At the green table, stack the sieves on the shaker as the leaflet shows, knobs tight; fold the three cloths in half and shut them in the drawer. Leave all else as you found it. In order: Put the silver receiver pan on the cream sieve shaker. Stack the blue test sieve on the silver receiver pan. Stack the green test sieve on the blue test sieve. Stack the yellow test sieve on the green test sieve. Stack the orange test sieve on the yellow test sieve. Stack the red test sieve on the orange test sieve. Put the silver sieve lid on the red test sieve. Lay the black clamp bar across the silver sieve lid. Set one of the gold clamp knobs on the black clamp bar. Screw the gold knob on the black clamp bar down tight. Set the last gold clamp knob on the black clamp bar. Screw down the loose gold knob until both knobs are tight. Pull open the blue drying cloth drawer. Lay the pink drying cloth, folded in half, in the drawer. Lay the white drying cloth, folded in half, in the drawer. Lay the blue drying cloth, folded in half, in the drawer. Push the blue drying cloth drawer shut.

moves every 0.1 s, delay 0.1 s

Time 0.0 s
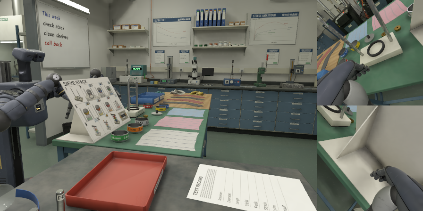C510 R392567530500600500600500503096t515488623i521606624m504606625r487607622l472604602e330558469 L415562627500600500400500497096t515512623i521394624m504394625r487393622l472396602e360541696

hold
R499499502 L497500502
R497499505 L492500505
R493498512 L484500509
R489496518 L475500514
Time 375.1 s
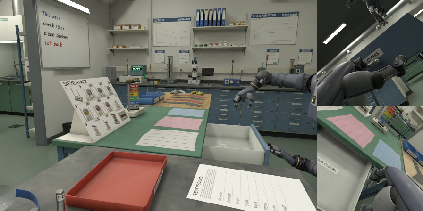C510 R633562585501600500404501529050t515514624i523579626m506579626r490540566l479539559e699520647 L649624534411539524537592489044t609467567i524407612m504409612r486410613l467397603e680601446

L512502496l502502501
L513502496l502502501
L513502496
L513502496r500505500l500502501
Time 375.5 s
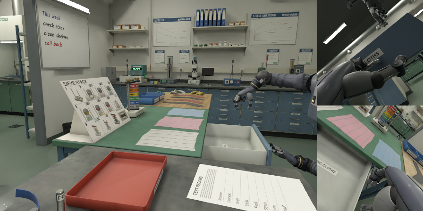C510 R633562585501600500404501529050t515514624i523579626m506579626r490540566l479539559e699520647 L651624533411539524537592490044t609467567i524407612m505409612r487410613l469397603e681601446

L512502496l499502501
L511502497i499504500l497502501
L510502497
L509502497l497502501
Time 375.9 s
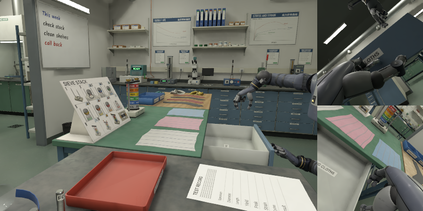C510 R633562585501600500404501529050t515514624i523579626m506579626r490540566l479539559e699520647 L653624533411539524537592490044t609467567i523407612m505409612r487409613l468397603e682601446

Ll499502501
Ll500502501
Ll502502501
Ll503502501
Ll503502501
L506501498
L504500498
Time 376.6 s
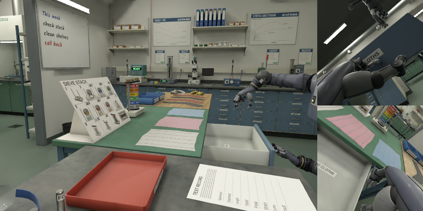C510 R633562585501600500404501529050t515514624i523579626m506579626r490540566l479539559e699520647 L654624533411539524537592490044t609467567i523407612m504409612r487409613l469397603e682601446

L503497499l499502501
L501493499l498502501
L500489499l497502501
L501485499i500501500l499502501
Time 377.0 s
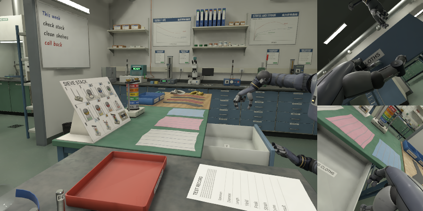C510 R633562585500600500404501529050t515514624i523579626m506579626r490540566l479539559e699520647 L653622533411539524537592490042t609467567i523411613m505410611r487413614l468399604e682601445

L501484499i501497500m500506500r500498500
L501485500l501501501
L500486500e495498499
L500486500l501499500e494498498
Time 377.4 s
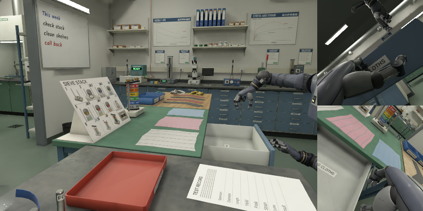C510 R633562585500600500404500529050t515514624i523579626m506579626r490540566l479539559e699520647 L654615532411538524536593490041t609468567i524408612m505415611r487412613l468400605e681601444

L501489499i500499500l500496498
L501492499
L500495500
hold
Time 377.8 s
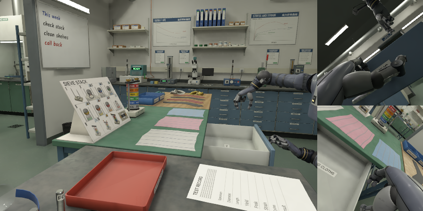C510 R633562585500600500404500529050t515514624i523579626m506579626r490540566l479539559e699520647 L654610532410537524536593490041t609467567i524407612m505416611r487412613l468397603e680600443

hold
hold
R500498500 L500499500
R500493500e500493500 L500493500e499493500
R500486500e500485500 L500485500e500485500
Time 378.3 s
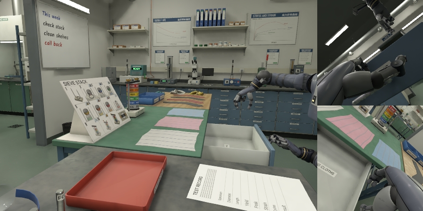C510 R633561585500600500404501529050t515514624i523579626m506579626r490540566l479539559e699520647 L654610532410537524536593490041t609468567i524407612m505416611r487412613l468397603e680600443

R500479500e500480500 L501479500e500480500
R500474500e499478500 L501475500e500479499
R500475500e499478500 L500476500e499479499
R500480499e500479500 L500480500e500480499
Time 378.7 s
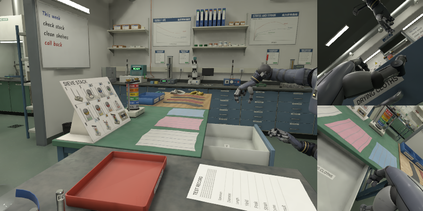C510 R633551585500600500404500529050t515514624i523579626m506579626r490540566l479539559e699512647 L654599532410537524536593490041t609468567i524407612m505416611r487412613l468397603e680592443

R500481499e500480500 L500480500e500480499
R500481500e500481500 L500480500e500480500
R500481500e500481500 L500481500e500480500
R500480500e500480500 L500481500e500480500
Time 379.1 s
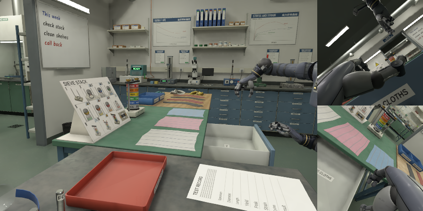C510 R633542585500600500404500529050t515514624i523579626m506579626r490540566l479539559e699503647 L654591532410537524536593490041t609468567i524407612m505416611r487412613l468397603e680583443

R500480500e500480500 L500480500e500480500
R500484500e501482500 L500484500e500480500
R501491500e501487500 L500491500e500485501
hold
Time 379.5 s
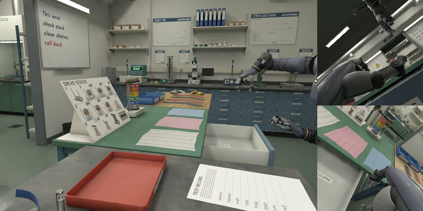C510 R633534585500600500404500529050t515514624i523579626m506579626r490540566l479539559e699494647 L654583532410537524536593490041t609468567i524407612m505416611r487412613l468397603e680574443

R500500500
hold
hold
hold
R500500500
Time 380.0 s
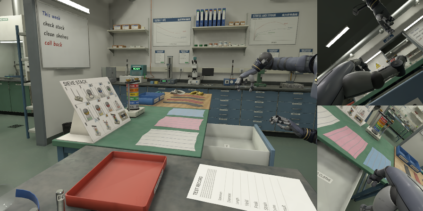C510 R633534585500600500404500529050t515514624i523579626m506579626r490540566l479539559e699493647 L654583532410537524536593490041t609468567i524407612m505416611r487412613l468397603e680573443

R501501498498500499500
R502503495496501498500
R503505492493502497500
R505507488490503496500e500501499
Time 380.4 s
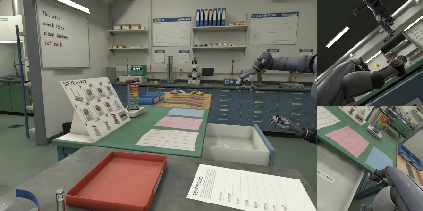C510 R634535583502600496405504530050t515514624i523579626m506579626r490540566l479539559e699493647 L654583532410537524536593490041t609468567i524407612m505416611r487412613l468397603e680573443

R506508484486505494500
R508508481483506492500e500502501
R509508478481508490500e500502501
R511506475479510489500e500502500
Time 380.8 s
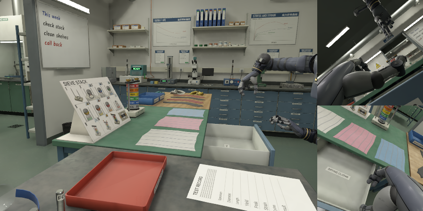C510 R637539575511596473409521535050t515514624i523579626m506579626r490540566l479539559e699494647 L654583532410537524536593490041t609468567i524407612m505416611r487412613l468397603e680572443

R512504471476512487500e501502501
R511501469473514484500e501503501
R510497469472517482500e500505499
R509493469471519479500e501506500
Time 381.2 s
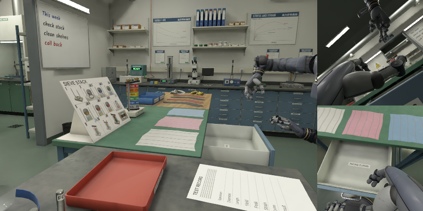C510 R643539560521574436424554538050t515514624i523579626m506579626r490540566l479539559e699495647 L654583532410537524536593490041t609468567i524407612m505416611r487412613l468397603e680573443

R507489469469521476500e502504501
R503484471468524473500e502507500
R497479474468527470500e502508500
R491477479467528466500e502506500
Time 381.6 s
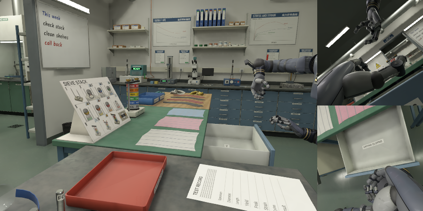C510 R644531545511528405464591522050t515514624i523579626m506579626r490540566l479539559e700498648 L654583532410537524536593490041t609468567i524407612m505416611r487412613l468397603e680573443

R485476484467529463500e502505501
R478476491467531460500e503506501
R471477498467531458500e503507501
R465480505466532456500e502508500
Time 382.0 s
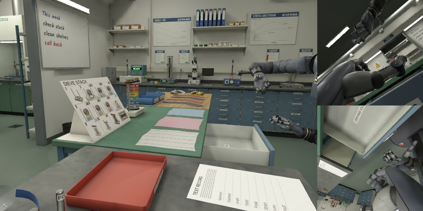C510 R634519539467483407522594475050t515514624i523579626m506579626r490540566l479539559e700500648 L654583532410537524536593490041t609468567i524407612m505416611r487412613l468397603e680573443

R460484512465532455500e500506499
R454488518464532455500
R450491524463533456500
R449494529463534458500
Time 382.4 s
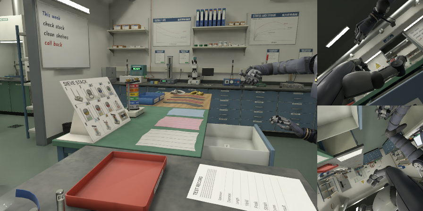C510 R613512548416485448543538418050t515514624i523579626m506579626r490540566l479539559e700503647 L654583532410537524536593490041t609468567i524407612m505416611r487412613l468397603e680573443

R452496532464533462500
R457498532467532467500
R463500530470531470500
R470502527472529473500e486503493
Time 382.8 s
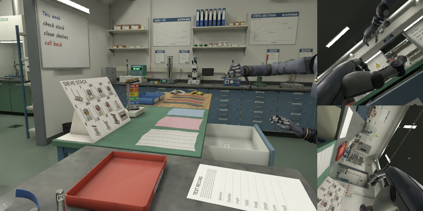C510 R592513564403523495499473404050t515514624i523579626m506579626r490540566l479539559e696504646 L654583532410537524536593490041t609468567i524407612m505416611r487412613l468397603e680573443

R477505524474527475500e486506492
R484508521477525476500e486504492
R490509519479524478500e487504492
R496511514480523478500
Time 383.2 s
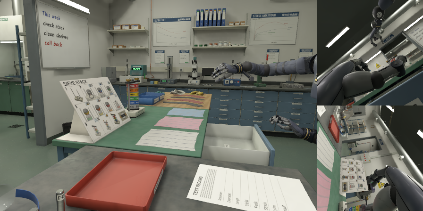C510 R584518575422561515448450431050t515514624i523579626m506579626r490540566l479539559e690505643 L654583532410537524536593490041t609468567i524407612m505416611r487412613l468397603e680573443

R500512511482521478500
R505513508484519479500
R509512505486518480500e489502493
R511511503488517481500
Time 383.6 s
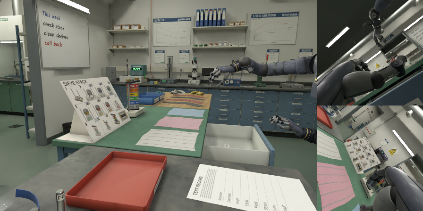C510 R586524579452587514416459466050t515514624i523579626m506579626r490540566l479539559e685505640 L654583532410537524536593490041t609468567i524407612m505416611r487412613l468397603e680572443

R513511501490514482500
R514509500491512484500
R514507499493511486500e493500495
R513505499494510487500e492503493
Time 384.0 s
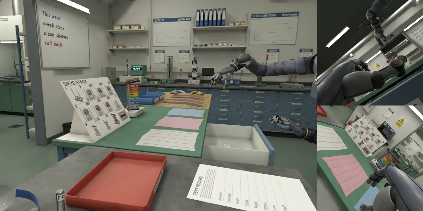C510 R593529580479597507403479490050t515514624i523579626m506579626r490540566l479539559e681505637 L654583532410537524536593490041t609468567i524407612m505416611r487412613l468397603e680573443

R512504498495508488500
R511504498497506490500
R509503498498505493500
R506501499498504495500
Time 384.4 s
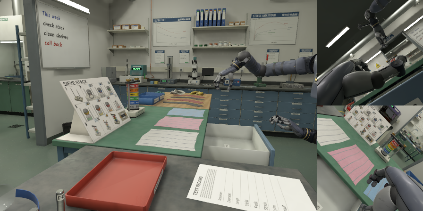C510 R599531579496600502400496503050t515514624i523579626m506579626r490540566l479539559e678506635 L654583532410537524536593490041t609468567i524407612m505416611r487412613l468397603e680572443

R504500499499502496500
hold
hold
hold
L498498499500500499500
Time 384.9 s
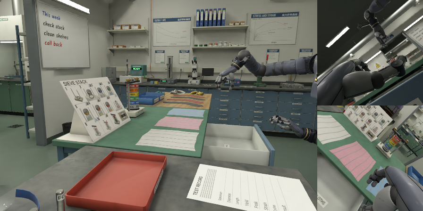C510 R600532578500600500400500506050t515514624i523579626m506579626r490540566l479539559e677506634 L654583532410537524536593490041t609468567i524407612m505416611r487412613l468397603e680572443

L495496497499500498500
L490493495499500495500
R500500500 L485490493498501493500
L480486491498501491500
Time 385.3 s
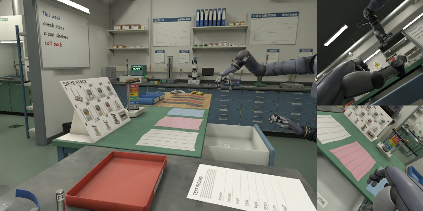C510 R600532578500600500400500506050t515514624i523579626m506579626r490540566l479539559e677506634 L652581531412541524540591489041t609468567i524407612m505416611r487412613l468397603e678572441

L476485489497500489500
L473485489496500488500
L472486490496500487500
L471488491497500487500e482490490
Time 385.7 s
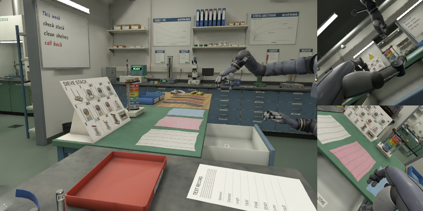C510 R600532578500600500400500505050t515514624i523579626m506579626r490540566l479539559e678506634 L642576527420556522554583485041t609468567i524407612m505416611r487412613l468397603e673567434

L471489492497500487500e480489492
L471489492496500486500e482489494
L472489493496500486500e482488495
L472488493496500487500e479487497
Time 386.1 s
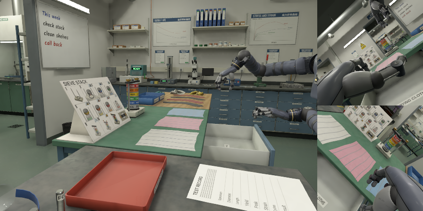C510 R600532578500600500400500506050t515514624i523579626m506579626r490540566l479539559e677506634 L629571523434573518570568480041t609468567i524407612m505416611r487412613l468397603e665563429

L471487494496501487500e477485497
L471487496496502487500e476483497
L471486497496504488500
L471486497495505488500
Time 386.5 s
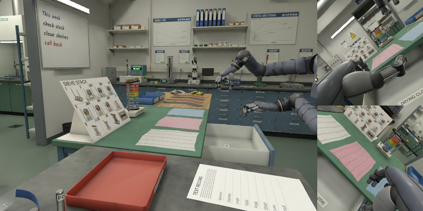C510 R600532578500600500400500506050t515514624i523579626m506579626r490540566l479539559e677506634 L617566520450586514582552475041t609468567i524407612m505416611r487412613l468397603e655556428

L471486498495504487500
L470485498495504487500
L470485498495505487500
L471485498496505488500
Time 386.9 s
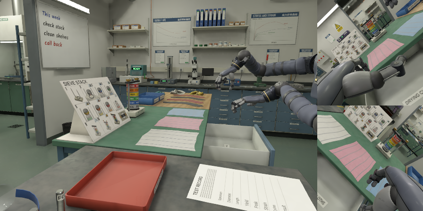C510 R600532578500600500400500505050t515514624i523579626m506579626r490540566l479539559e678506634 L604560519469594510588533466041t609468567i524407612m505416611r487412613l468397603e644547428

L471485499496504488500
L472486499496504488500
L475487499496504489500
L479489499496503491500e485483508
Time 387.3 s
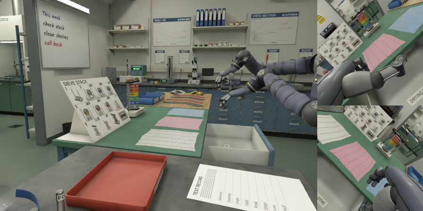C510 R600532578500600500400500506050t515514624i523579626m506579626r490540566l479539559e678506634 L591553518488599505590513458041t609468567i524407612m505416611r487412613l468397603e635538432

L484492499497502493500
L489495499498501495500
L493496499499501497500
hold
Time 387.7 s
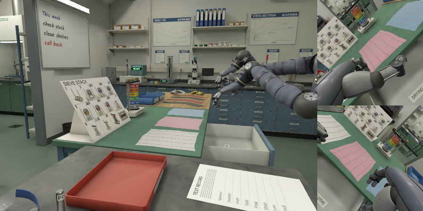C510 R600532578500600500400500506050t515514624i523579626m506579626r490540566l479539559e678506634 L584550518499600500589501455041t609468567i524407612m505416611r487412613l468397603e630532436

hold
hold
Lt500502502i500499501
Lt490515521i499496507m500497503r500498501
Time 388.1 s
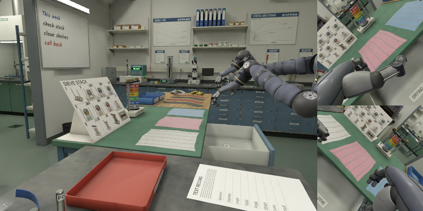C510 R600532578500600500400500505050t515514624i523579626m506579626r490540566l479539559e677506634 L584549518500600500589500454041t609468567i524407612m505416611r487412613l468397603e630532436

Lt468530542i498490511m500491509r500495504l501500500
Lt438536549i498492510m500485512r500491506l502499500
Lt422529534i498493504m500486509r501486506l503499500
Lt439515515i499498501r501487504l503499499
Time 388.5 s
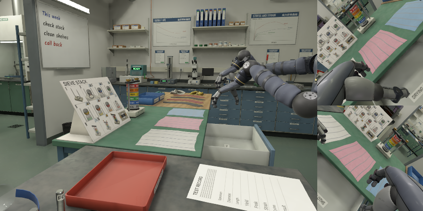C510 R600532578500600500400500505050t515514624i523579626m506579626r490540566l479539559e677506634 L584549518500600500589500454089t564503616i522396624m504403622r487404619l470397603e630532436

Lm500493502
Ll501499500
Lt495500500l501501501
Ri500501500 Lt497500500l501501501
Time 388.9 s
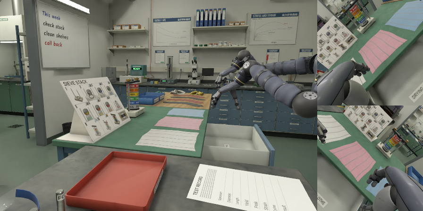C510 R600532578500600500400500505050t515514624i523579626m506579626r490540566l479539559e677506634 L584549518500600500589500454096t518512623i521394624m504394625r488393621l471395602e630532436

Rt500494501i500508501m500504500r500500503l501499501 Ll500499500
Rt500484501i499514501m500513501r499501525l502497513
Rt500478500i498521499m499521500r497526550l499509538
Rt501480498i498518497m498522499r496552550l493541547
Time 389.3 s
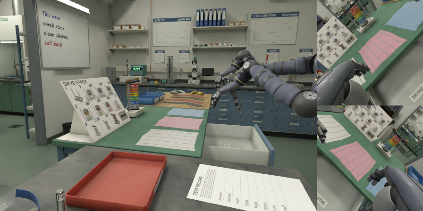C510 R600532578500600500400500506071t515504625i523590627m506588626r490539582l480536568e677506634 L584549518500600500589500454096t515512623i521394624m504394625r488393621l472397603e630532436

Rr498563528l491565528
Ri499505499r500536507l494553505
Rr501517498l499524494
Rr500508498l500509495
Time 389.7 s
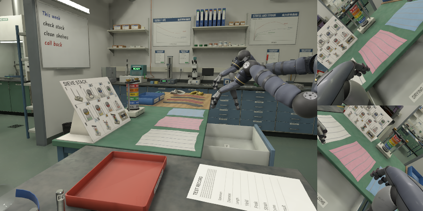C510 R600532578500600500400500505096t515488623i521606624m504606625r487600623l471599605e677506634 L584549518500600500589500454096t515512623i521394624m504394625r488393621l472397603e630532436

B504500500
B515500500
Rr500501500 B530500500
B543500500
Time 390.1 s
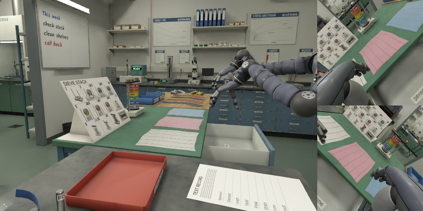C510 R597531579499600500400499505096t515488623i521606624m504606625r487607621l472601604e675506635 L580548519500600500589500454096t515512623i521394624m504394625r488393621l472397603e627532437

Rl500504498 B551500500
L497502501 B554500499
B552500499
B544500500
